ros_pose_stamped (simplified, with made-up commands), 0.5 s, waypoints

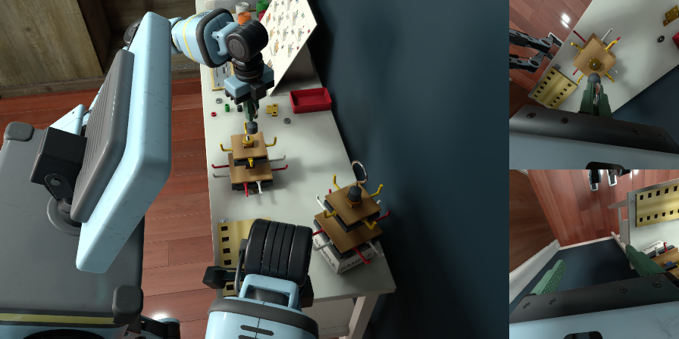R 388 -189 1182, 0 0 -100, 0 100 0, 110. L 414 373 1110, 0 0 -100, 87 49 0, 4. Base. Camera 341 -451 1837, 6 66 -75, 99 -13 -3
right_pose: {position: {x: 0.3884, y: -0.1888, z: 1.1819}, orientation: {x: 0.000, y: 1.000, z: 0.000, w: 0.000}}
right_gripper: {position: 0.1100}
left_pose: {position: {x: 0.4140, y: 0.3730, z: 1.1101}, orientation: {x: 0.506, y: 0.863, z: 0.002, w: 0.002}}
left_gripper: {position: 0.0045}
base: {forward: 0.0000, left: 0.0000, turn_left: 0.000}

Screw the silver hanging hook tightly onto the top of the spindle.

right_pose: {position: {x: 0.3884, y: -0.1890, z: 1.1817}, orientation: {x: 0.000, y: 1.000, z: 0.000, w: 0.000}}
left_pose: {position: {x: 0.4064, y: 0.3783, z: 1.1068}, orientation: {x: 0.526, y: 0.851, z: 0.002, w: -0.003}}
left_gripper: {position: 0.0001}
base: {forward: -0.0004, left: 0.0001, turn_left: 0.000}
